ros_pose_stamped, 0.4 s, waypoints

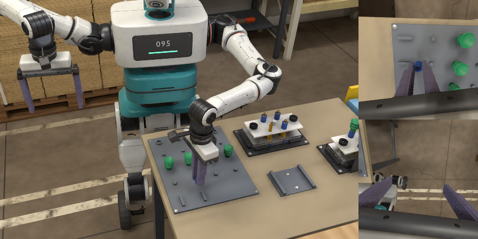R 370 -348 256, 0 0 -100, 0 -100 0, 128. L 531 54 47, 1 -1 -100, -95 -30 -1, 19. Base. Camera 1365 -159 991, -76 14 -64, 17 99 1
right_pose: {position: {x: 0.3699, y: -0.3483, z: 0.2556}, orientation: {x: -1.000, y: 0.000, z: 0.000, w: 0.001}}
right_gripper: {position: 0.1280}
left_pose: {position: {x: 0.5309, y: 0.0537, z: 0.0470}, orientation: {x: -0.806, y: 0.592, z: -0.006, w: 0.001}}
left_gripper: {position: 0.0187}
base: {forward: 0.0000, left: 0.0000, turn_left: 0.000}

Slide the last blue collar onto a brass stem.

right_pose: {position: {x: 0.3698, y: -0.3483, z: 0.2557}, orientation: {x: -1.000, y: 0.000, z: 0.000, w: 0.000}}
left_pose: {position: {x: 0.4561, y: 0.1822, z: 0.0845}, orientation: {x: -0.810, y: 0.586, z: -0.002, w: 0.000}}
left_gripper: {position: 0.0000}
base: {forward: -0.0001, left: -0.0001, turn_left: 0.000}
